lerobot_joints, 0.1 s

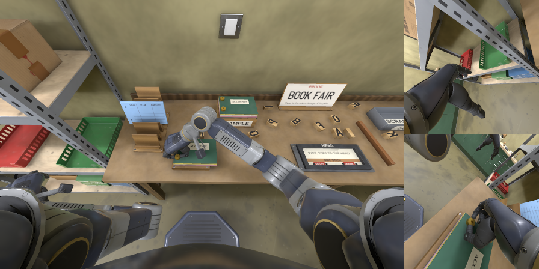R joints 8 41 -61 87 61 -78 -41, 376 104 54, 0 0 -100, -16 99 0, 9, tips 19 31 106, 17 64 109, 6 45 69, -10 42 62, -22 40 56. L joints -14 13 97 122 14 -80 -60, 227 544 85, -7 34 -94, -85 -51 -13, 96, tips 15 12 123, 21 -106 124, 4 -106 125, -13 -107 122, -28 -104 102. Torso joints 599. Base. Head 0 56. Camera 104 1 628, 56 0 -83, 0 -100 0
{"right_j1.pos": 7.9, "right_j2.pos": 40.8, "right_j3.pos": -61.3, "right_j4.pos": 86.7, "right_j5.pos": 60.9, "right_j6.pos": -77.5, "right_j7.pos": -41.0, "right_grip.pos": 9, "right_thumb_x.pos": 19.2, "right_thumb_y.pos": 30.7, "right_thumb_z.pos": 105.9, "right_index_x.pos": 17.5, "right_index_y.pos": 63.6, "right_index_z.pos": 108.8, "right_middle_x.pos": 6.1, "right_middle_y.pos": 45.1, "right_middle_z.pos": 69.0, "right_ring_x.pos": -9.9, "right_ring_y.pos": 42.1, "right_ring_z.pos": 61.7, "right_little_x.pos": -21.9, "right_little_y.pos": 40.4, "right_little_z.pos": 56.4, "left_j1.pos": -14.3, "left_j2.pos": 12.7, "left_j3.pos": 97.5, "left_j4.pos": 121.7, "left_j5.pos": 13.8, "left_j6.pos": -79.9, "left_j7.pos": -59.6, "left_grip.pos": 100, "left_thumb_x.pos": 15.1, "left_thumb_y.pos": 12.0, "left_thumb_z.pos": 123.1, "left_index_x.pos": 21.1, "left_index_y.pos": -105.7, "left_index_z.pos": 124.2, "left_middle_x.pos": 4.0, "left_middle_y.pos": -106.2, "left_middle_z.pos": 125.3, "left_ring_x.pos": -12.5, "left_ring_y.pos": -106.9, "left_ring_z.pos": 121.5, "left_little_x.pos": -28.1, "left_little_y.pos": -104.4, "left_little_z.pos": 102.2, "t1.pos": 598.5, "forward.pos": 0.0, "left.pos": 0.0, "turn_left.pos": 0.0, "pan.pos": 0.1, "tilt.pos": 56.0}

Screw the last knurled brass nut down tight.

{"right_j1.pos": 7.9, "right_j2.pos": 40.7, "right_j3.pos": -61.3, "right_j4.pos": 86.8, "right_j5.pos": 60.8, "right_j6.pos": -77.5, "right_j7.pos": -41.0, "right_grip.pos": 13, "right_thumb_x.pos": 16.2, "right_thumb_y.pos": 28.2, "right_thumb_z.pos": 105.9, "right_index_x.pos": 20.0, "right_index_y.pos": 66.7, "right_index_z.pos": 108.8, "right_middle_x.pos": 6.1, "right_middle_y.pos": 45.1, "right_middle_z.pos": 68.2, "right_ring_x.pos": -9.9, "right_ring_y.pos": 42.1, "right_ring_z.pos": 61.7, "right_little_x.pos": -21.7, "right_little_y.pos": 40.5, "right_little_z.pos": 56.6, "left_j1.pos": -14.3, "left_j2.pos": 12.6, "left_j3.pos": 97.4, "left_j4.pos": 121.7, "left_j5.pos": 13.8, "left_j6.pos": -79.9, "left_j7.pos": -59.5, "left_grip.pos": 100, "left_thumb_x.pos": 15.1, "left_thumb_y.pos": 12.0, "left_thumb_z.pos": 123.1, "left_index_x.pos": 21.1, "left_index_y.pos": -105.6, "left_index_z.pos": 124.2, "left_middle_x.pos": 4.0, "left_middle_y.pos": -106.2, "left_middle_z.pos": 125.3, "left_ring_x.pos": -12.5, "left_ring_y.pos": -106.9, "left_ring_z.pos": 121.5, "left_little_x.pos": -28.1, "left_little_y.pos": -104.4, "left_little_z.pos": 102.2, "t1.pos": 598.5, "forward.pos": -0.1, "left.pos": 0.0, "turn_left.pos": 0.0, "pan.pos": 0.1, "tilt.pos": 56.0}
